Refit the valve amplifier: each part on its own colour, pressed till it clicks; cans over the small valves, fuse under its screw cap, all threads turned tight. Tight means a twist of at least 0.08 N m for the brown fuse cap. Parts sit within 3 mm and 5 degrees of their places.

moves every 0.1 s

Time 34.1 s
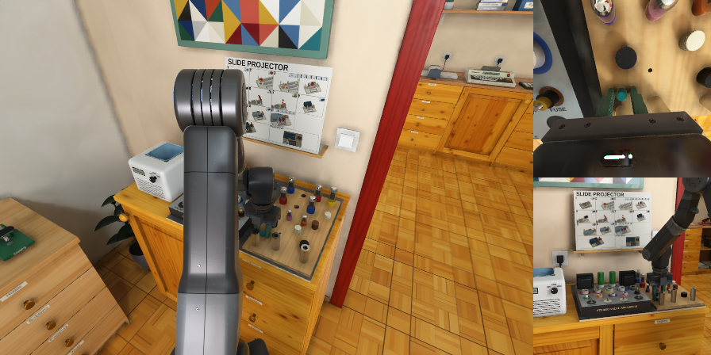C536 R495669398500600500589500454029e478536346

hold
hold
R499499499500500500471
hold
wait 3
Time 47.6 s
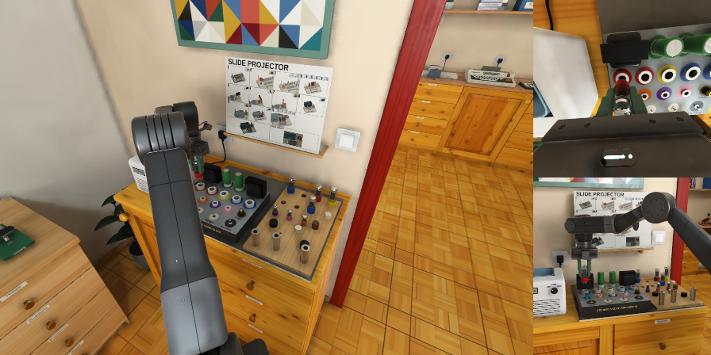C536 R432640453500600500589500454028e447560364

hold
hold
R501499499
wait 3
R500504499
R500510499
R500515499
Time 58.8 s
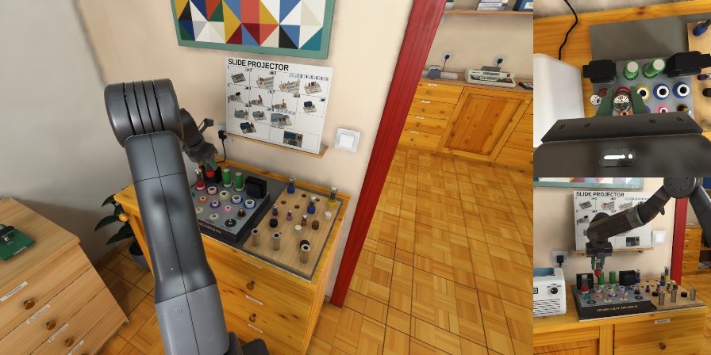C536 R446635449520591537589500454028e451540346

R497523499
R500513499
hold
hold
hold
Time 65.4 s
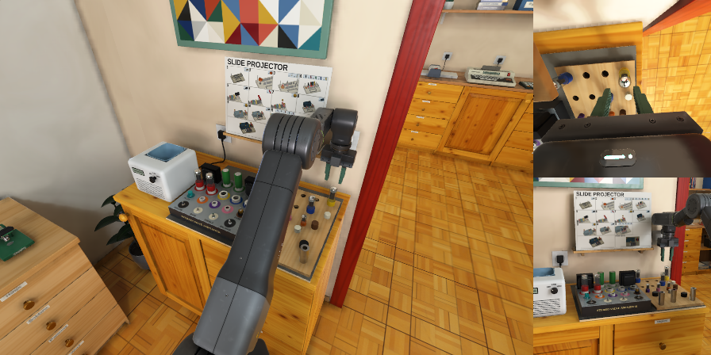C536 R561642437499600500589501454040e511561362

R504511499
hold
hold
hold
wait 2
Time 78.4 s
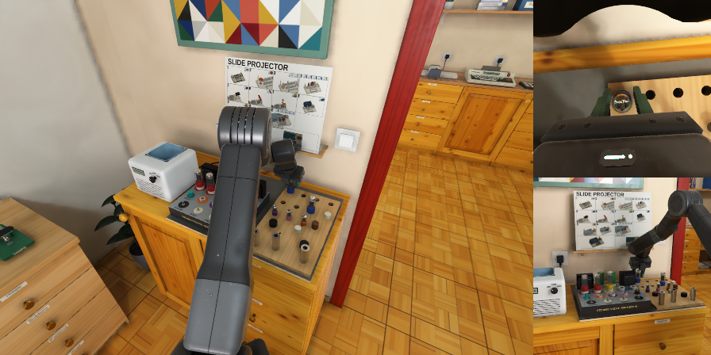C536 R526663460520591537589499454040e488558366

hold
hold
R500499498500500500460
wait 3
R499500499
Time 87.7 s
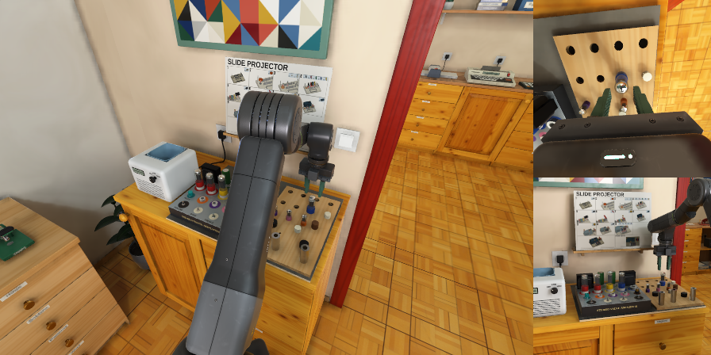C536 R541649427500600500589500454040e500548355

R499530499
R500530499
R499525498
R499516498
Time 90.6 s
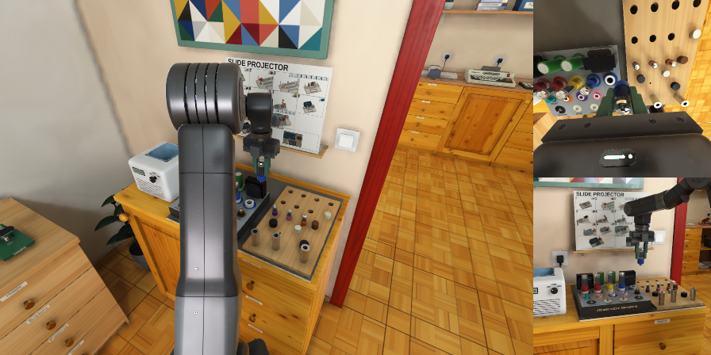C536 R492625427500600500589500454028e477533342

R462520499
R477533499
R490534499
R496526499
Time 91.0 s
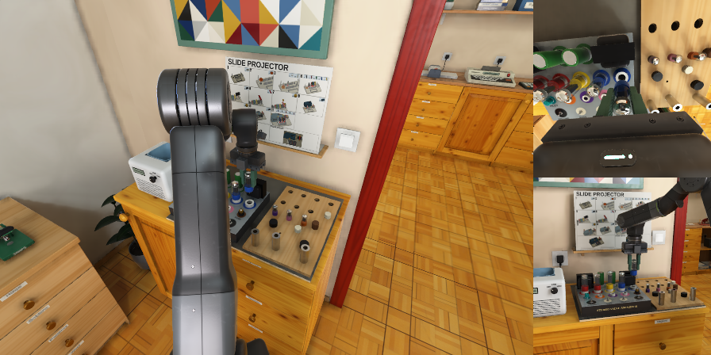C536 R483638427500600500589500454028e472535345

R499513499
hold
hold
hold
R500504498
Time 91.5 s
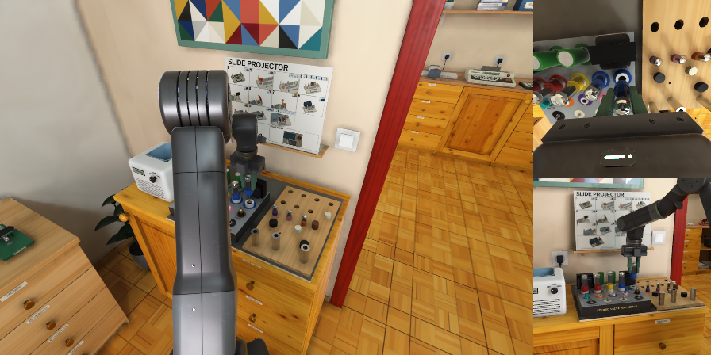C536 R483640427500600500589500454028e472536346

R500509498
R500514499
R500515499
R500512499
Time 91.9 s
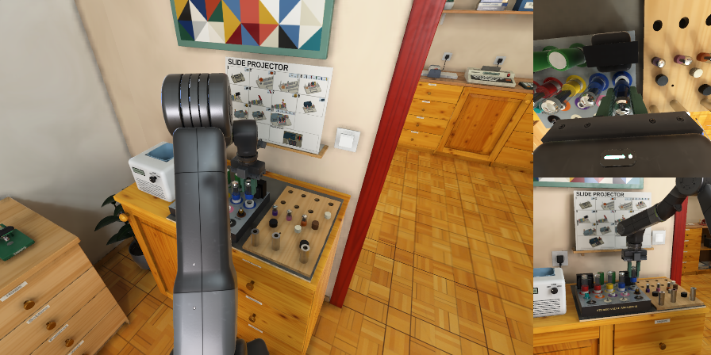C536 R483645427500600500589500454028e472538348

R499508499
R499506499
R500506498
R500507499
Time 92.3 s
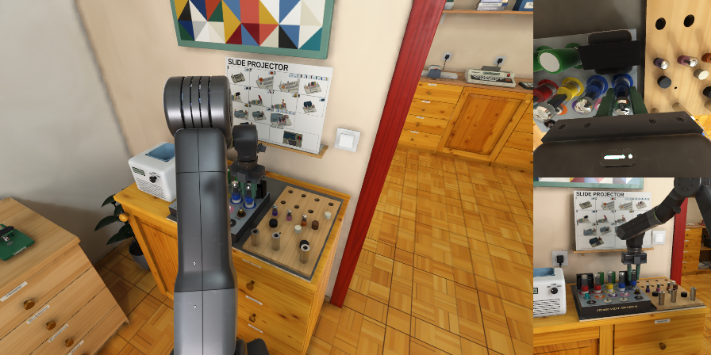C536 R483649427500600500589500454028e472539350

R500508499
R500511499
R500513499
R500512499
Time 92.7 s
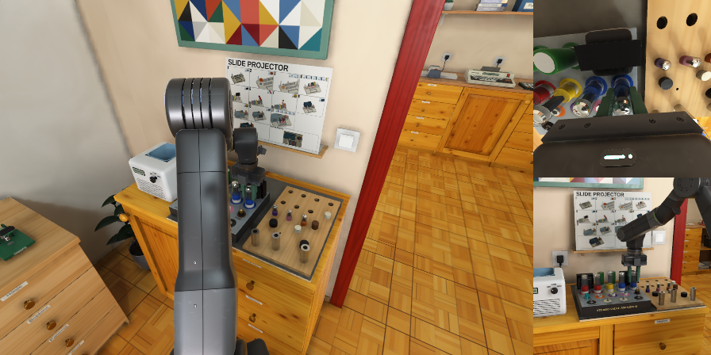C536 R483651427500600500589500454028e472540352

R500509499
hold
hold
R500503499
R500499499
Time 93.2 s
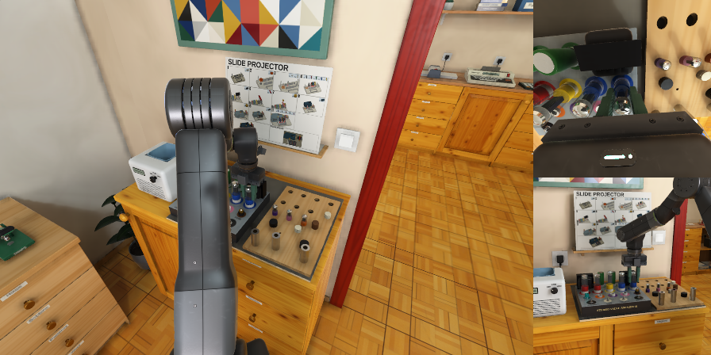C536 R483651427500600500589500454028e472540351

R500498499
hold
hold
R500498499500500500510
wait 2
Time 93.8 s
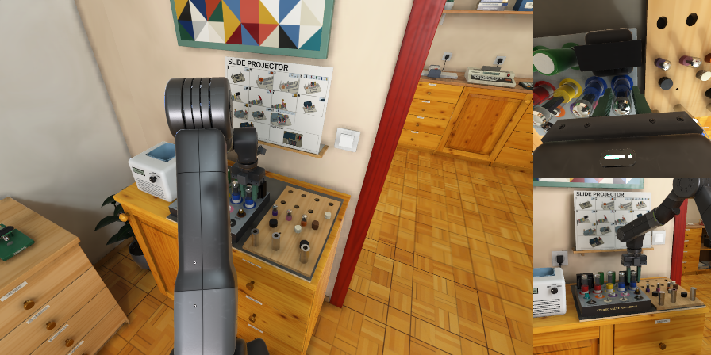C536 R483651427500600500589500454038e472540351

hold
R500492499
R499481499
R500468498
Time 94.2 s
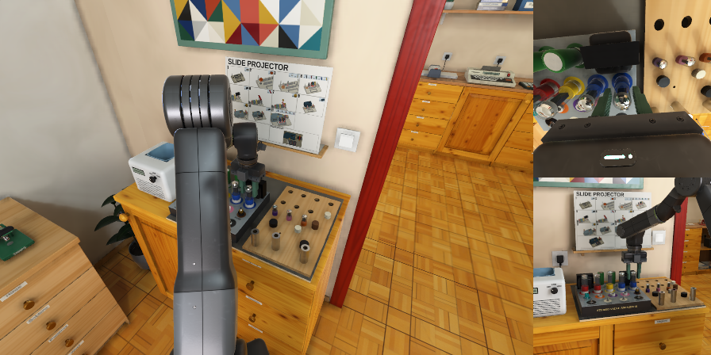C536 R483646427500600500589500454038e472539349

R500457498
R510459495
R527472490
R541491486
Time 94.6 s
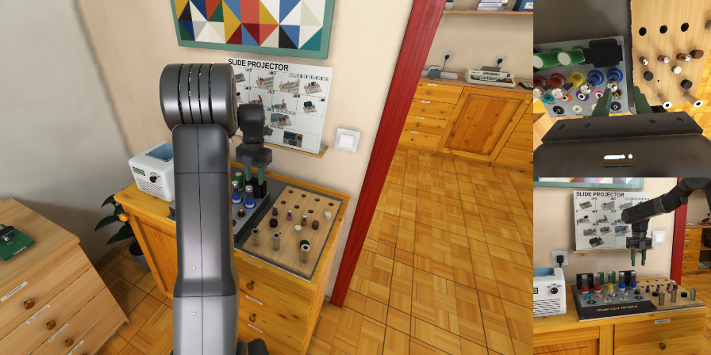C536 R491631424500600500589500454038e475533342

R547507483
R548516482
R549519483
R549519483
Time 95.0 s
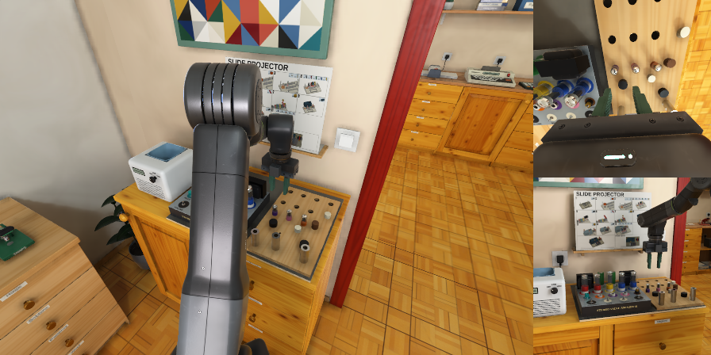C536 R509637418500600500589500454038e484533341

R548519482
R544520484
R538524486
R527526490
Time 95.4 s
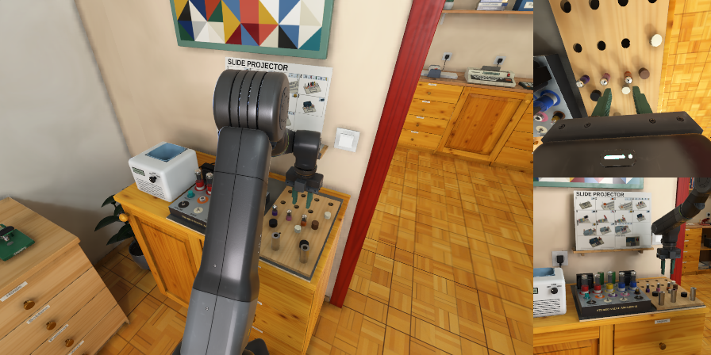C536 R528647411499600500589500454038e493536344

R514524494
R504518497
R500508498
hold
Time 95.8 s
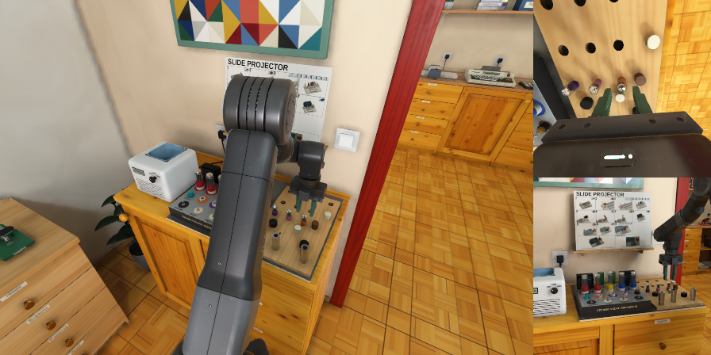C536 R532655410500600500589500454038e496539347

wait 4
R499499499
hold
hold
hold
R499499499500500500491
hold
hold
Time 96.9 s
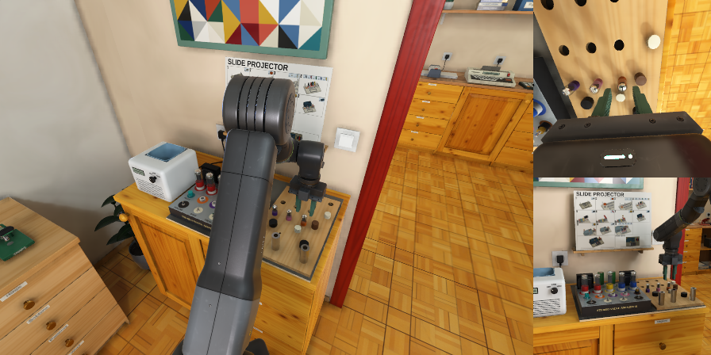C536 R532655410500600500589500454034e496539347

hold
R500499498
hold
R500503499
R499511499
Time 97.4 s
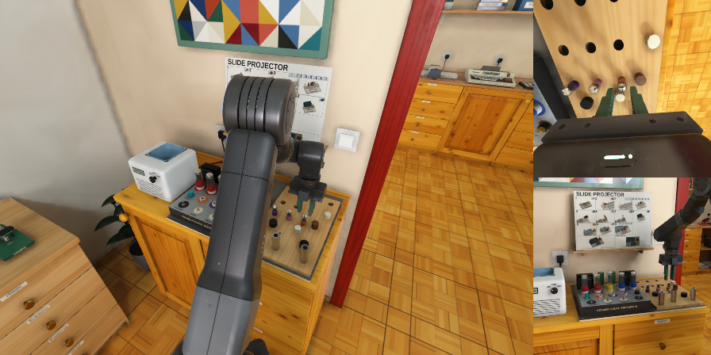C536 R532655410500600500589500454029e496539347

R499519499
R499522499
R500521499
R500515499
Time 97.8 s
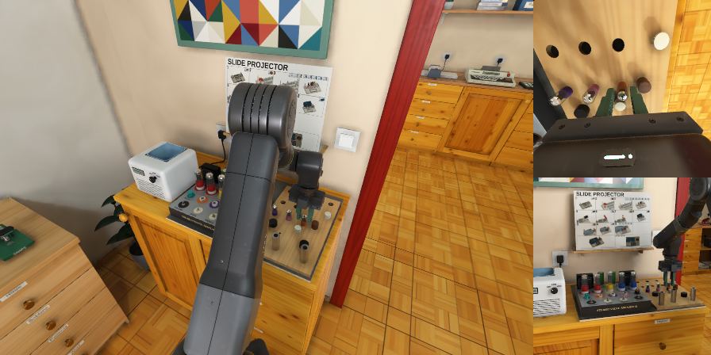C536 R532664410500600500589500454029e497543351

R500508498
hold
R499499499
hold
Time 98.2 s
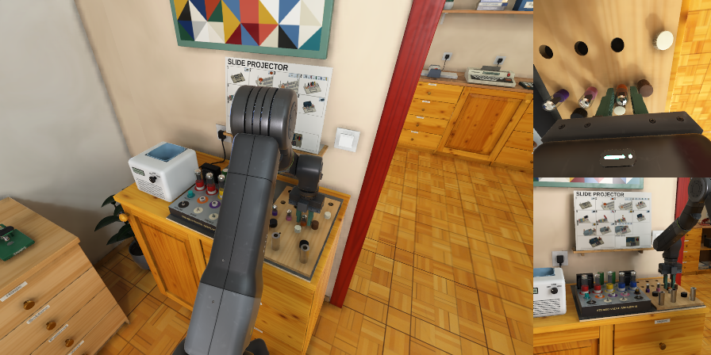C536 R532667410500600500589500454029e498544352

hold
R500499499501500500471
hold
hold
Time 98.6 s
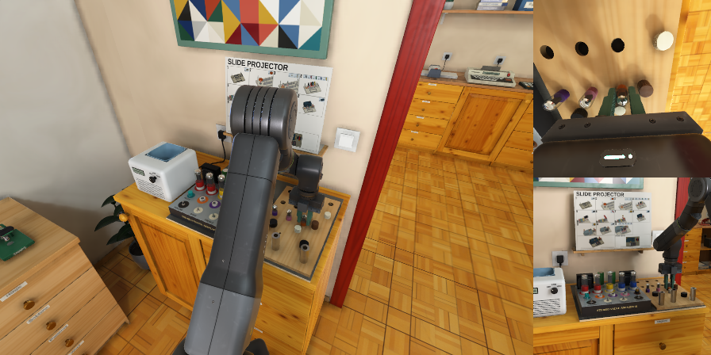C536 R532667410500600500589500454021e498544352

hold
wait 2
R499494498
R499486498
R499475499
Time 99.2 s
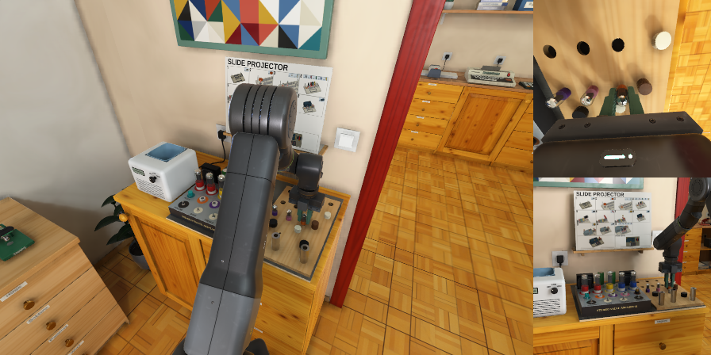C536 R532664410500600501589500454020e497543351

R500465499
R497457499
R493452500
R486451503
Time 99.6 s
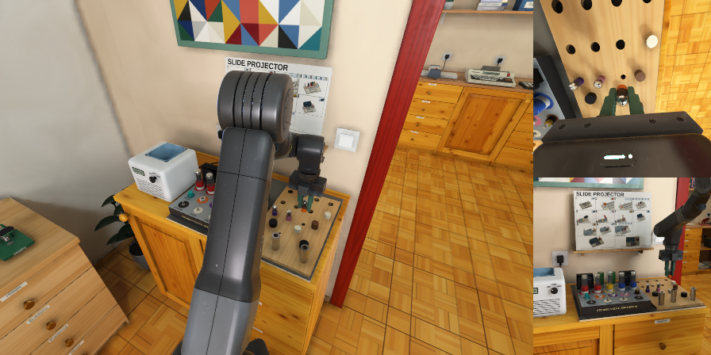C536 R531647410500600501589500454020e494535343

R477455505499500500500
R467462507
R459470508
R455477510
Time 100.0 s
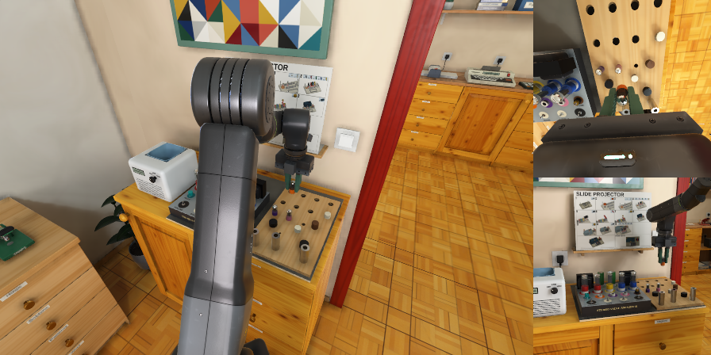C536 R518630414500600500589500454020e486530336

R452484511
R451489511
R450492511
R450493510
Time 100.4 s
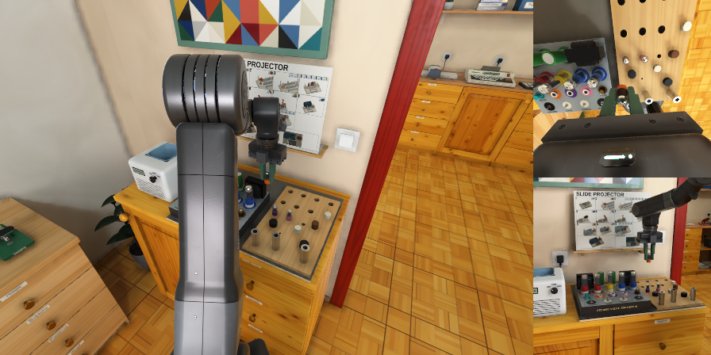C536 R497625419500600500589500454020e478529336

R449494511
R449494511
R450494511
R450495511
